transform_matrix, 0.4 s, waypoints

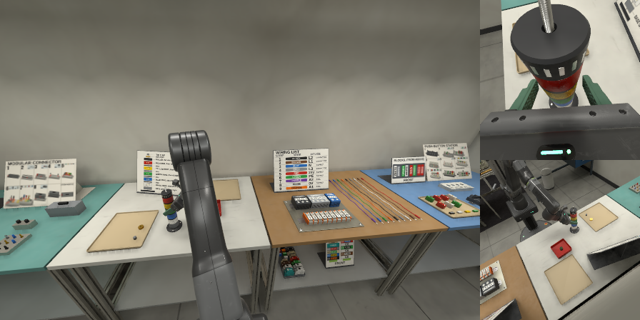R 611 277 936, 17 75 -64, 97 -22 0, 74. Camera -76 -10 1528, 89 -11 -44, -12 -99 0
matrix: 0.146 0.974 0.170 0.611 0.625 -0.224 0.747 0.277 0.767 -0.003 -0.642 0.936; gripper: 0.074

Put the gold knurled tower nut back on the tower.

matrix: 0.145 0.975 0.171 0.606 0.625 -0.224 0.747 0.260 0.767 -0.001 -0.642 0.942
